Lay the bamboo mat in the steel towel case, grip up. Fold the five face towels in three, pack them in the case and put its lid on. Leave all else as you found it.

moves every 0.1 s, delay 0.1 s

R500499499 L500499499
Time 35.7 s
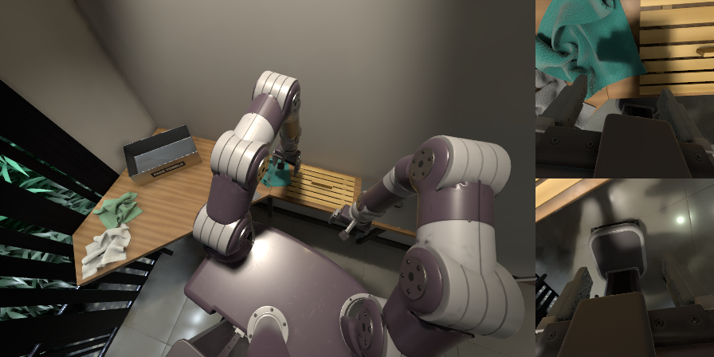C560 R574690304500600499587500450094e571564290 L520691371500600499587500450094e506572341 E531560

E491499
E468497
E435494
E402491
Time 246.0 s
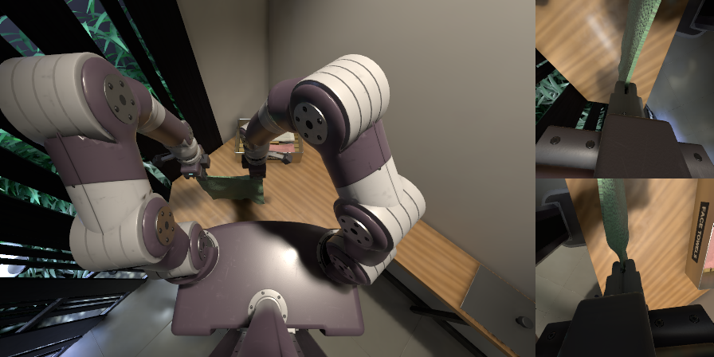C563 R496655328499600500494500600005e523545295 L447655326500600501506501400003e452540290 E500563

R534480490499503499500 L532480490499503499500
R534486490500503499500 L532486489499503499500
R534491490 L532491489e509494489
R534493489 L532493489e508495491
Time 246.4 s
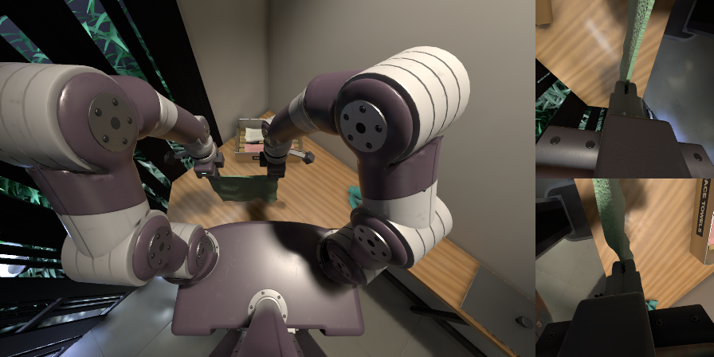C563 R509648324499600500498500600005e534538287 L460648323499600500502500400003e457536280 E500563

R534495489 L533495489e508497493
R534497489 L532496489e507499494
R529497491 L527497491e506500496
R521498493 L520499493e505500498
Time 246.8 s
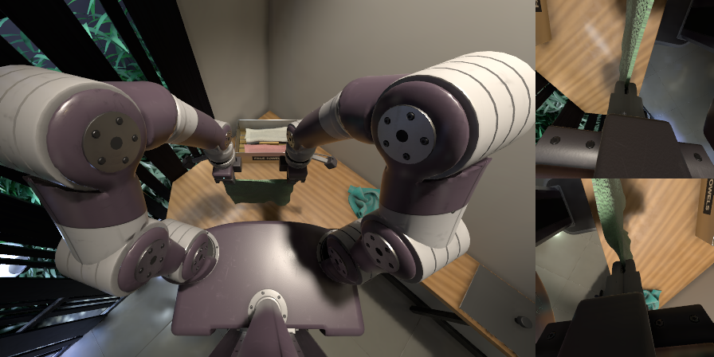C563 R523647320499600500498500600005e542535282 L474647319499600500502500400003e460535277 E500563

R511499496 L511500496e503500500
Le501500500
hold
R500499501500500499500
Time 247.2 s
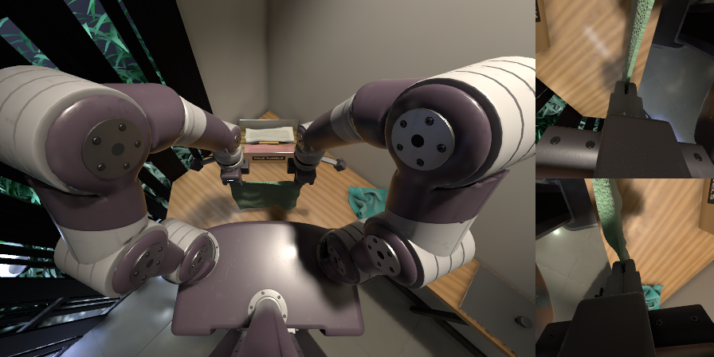C563 R527646318499600500498500600005e544534279 L478646318500600500502500400003e462535276 E500563

hold
hold
hold
hold
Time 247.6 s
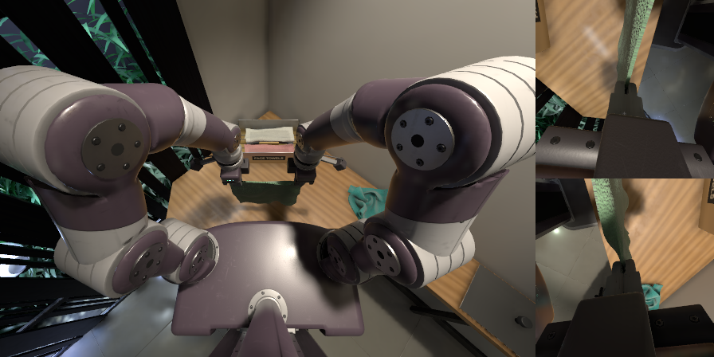C563 R527646319500600500498500600005e544534279 L478646318500600500502500400003e462535276 E500563

hold
hold
hold
hold
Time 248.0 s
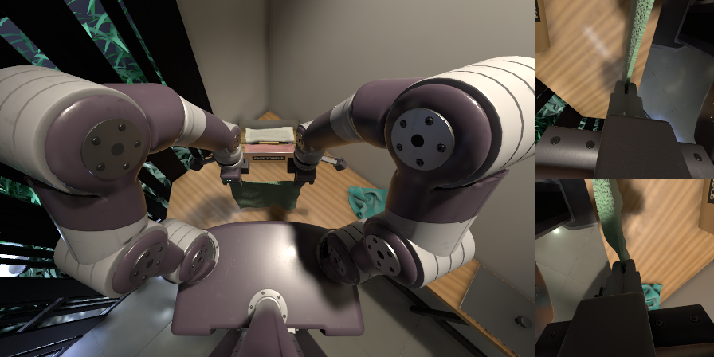C563 R527646319500600500498500600005e544534279 L478646318500600500502500400003e462535276 E500563

hold
hold
hold
hold
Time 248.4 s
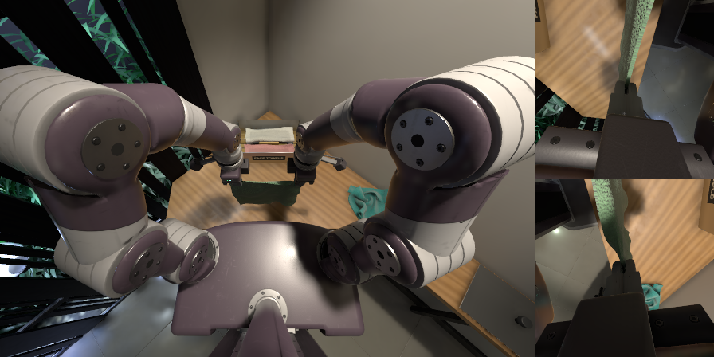C563 R527646319500600500498500600005e544534279 L478646318500600500502500400003e462535276 E500563

hold
hold
hold
hold
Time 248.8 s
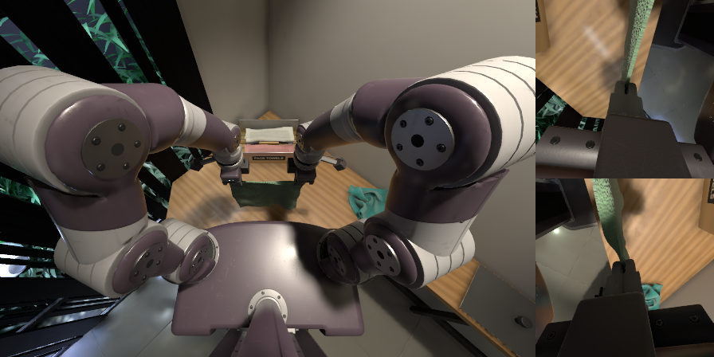C563 R527646319500600500498500600005e544534279 L478646318500600500502500400003e462535276 E500563

hold
hold
hold
hold
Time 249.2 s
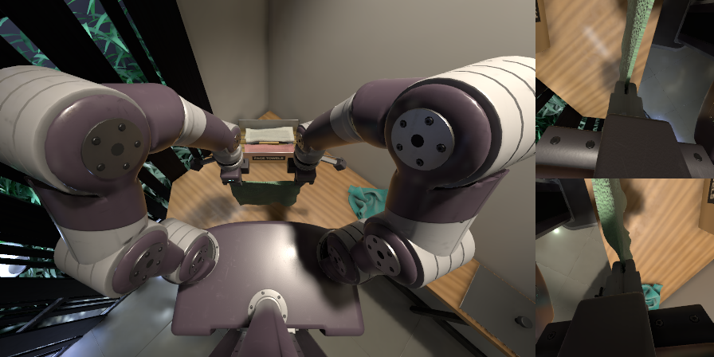C563 R527646319500600500498500600005e544534279 L478646318500600500502500400003e462535276 E500563

hold
hold
hold
hold
